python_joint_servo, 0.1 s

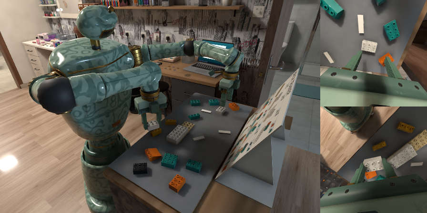R joints 123 22 -100 109 -104 99 -96, 449 -49 94, -1 -1 -100, 50 87 -1, 47. L joints 112 43 -95 73 132 -111 63, 618 318 73, -1 0 -100, 6 100 0, 66. Torso joints 207. Base. Camera 856 -522 544, -52 68 -51, 81 59 -5
right.servo_j([2.146, 0.375, -1.745, 1.900, -1.822, 1.728, -1.672])
right.gripper.move(0.047)
left.servo_j([1.951, 0.758, -1.666, 1.281, 2.297, -1.946, 1.095])
left.gripper.move(0.066)
torso.move(0.207)
base.move(0.000, 0.000, 0.000)

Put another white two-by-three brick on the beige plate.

right.servo_j([2.151, 0.289, -1.723, 1.781, -1.815, 1.759, -1.538])
right.gripper.move(0.037)
